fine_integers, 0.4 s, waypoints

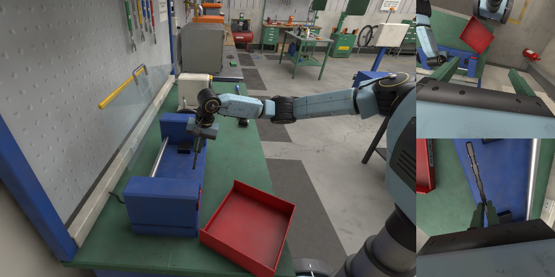R 587 -313 177, 19 -1 -98, 98 -1 19, 9. L 356 -19 671, 0 0 -100, 0 100 0, 110. Camera 519 354 673, 3 -83 -55, -100 -6 2
58674,-31342,17670,21250,21090,1985,887,35622,-1862,67061,-6,31410,-20,11000

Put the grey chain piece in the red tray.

46889,-22337,17450,21352,21323,1878,0,35638,-1838,67063,-6,31406,-20,11000
